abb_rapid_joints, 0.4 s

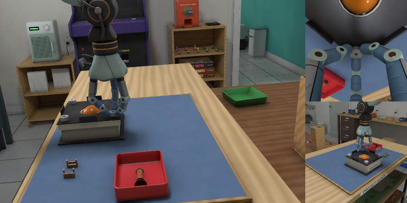R joints 3 29 93 0 49 -22, 516 -28 86, 1 0 -100, 95 33 1, 16, tips 0 -16 146, 14 8 146, -14 8 146. Torso joints 256. Base. Camera 583 -799 388, 4 94 -35, 100 -7 -6
MoveAbsJ [3.0,28.8,93.1,0.4,49.0,-22.2], vmax, fine, tool0;
g_MoveTo 16.4;
Set_thumb [0.0,-15.7,145.9];
Set_index [14.2,7.8,145.9];
Set_middle [-14.4,8.2,145.8];
Set_torso [256.2];
Set_base [0.0,0.0,0.0];

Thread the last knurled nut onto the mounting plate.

MoveAbsJ [3.0,28.8,93.1,0.6,49.0,28.9], vmax, fine, tool0;
g_MoveTo 1.4;
Set_thumb [0.0,-8.4,142.9];
Set_index [6.0,1.3,140.9];
Set_middle [-6.4,1.2,140.8];
Set_base [0.0,-0.1,0.0];
